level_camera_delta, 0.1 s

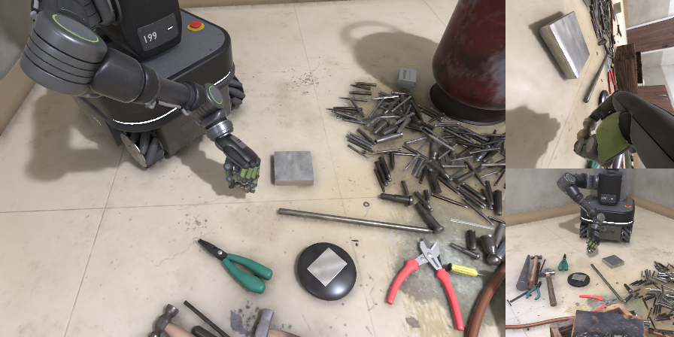R -46 614 451, -16 83 -53, 95 0 -30, 21, tips 17 26 113, 17 77 113, 6 50 61, -12 47 55, -26 45 51. Camera 672, -3 77 63, 100 3 0

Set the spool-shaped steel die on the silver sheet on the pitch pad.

R509492491500500500485t503524493i502480497m500500500r500501499l500500500
